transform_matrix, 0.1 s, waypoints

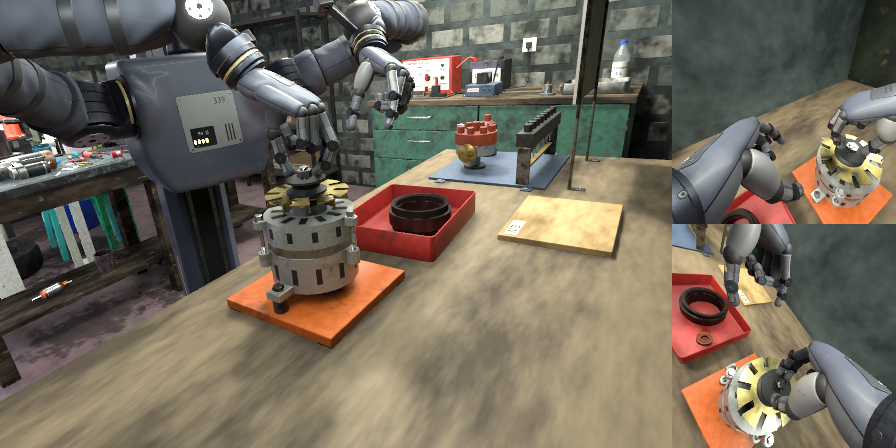R 514 -35 206, 0 0 -100, 74 68 0, 27, tips 15 26 125, 24 67 126, 7 68 125, -10 40 66, -22 39 59. L 503 105 244, 10 -50 -86, -99 -5 -9, 44, tips 15 -6 125, 15 -87 126, 6 -43 75, -10 -40 66, -21 -39 59. Camera 1002 -344 345, -75 55 -37, 62 78 -9
right matrix: -0.676 0.736 -0.002 0.514 0.736 0.676 -0.005 -0.035 -0.002 -0.005 -1.000 0.206; gripper: 0.027; thumb: 0.015 0.026 0.125; index: 0.024 0.067 0.126; middle: 0.007 0.068 0.125; ring: -0.010 0.040 0.066; little: -0.022 0.039 0.059
left matrix: 0.000 -0.995 0.103 0.503 -0.864 -0.051 -0.501 0.105 0.504 -0.089 -0.859 0.244; gripper: 0.044; thumb: 0.015 -0.006 0.125; index: 0.015 -0.087 0.126; middle: 0.006 -0.043 0.075; ring: -0.010 -0.040 0.066; little: -0.021 -0.039 0.059

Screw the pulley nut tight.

right matrix: -0.964 0.266 0.000 0.514 0.266 0.964 -0.003 -0.036 0.000 -0.003 -1.000 0.206; index: 0.024 0.068 0.126; little: -0.021 0.039 0.059
left matrix: 0.073 -0.985 0.159 0.500 -0.759 -0.158 -0.631 0.079 0.647 -0.075 -0.759 0.234; gripper: 0.045; thumb: 0.015 -0.005 0.125; index: 0.015 -0.088 0.125
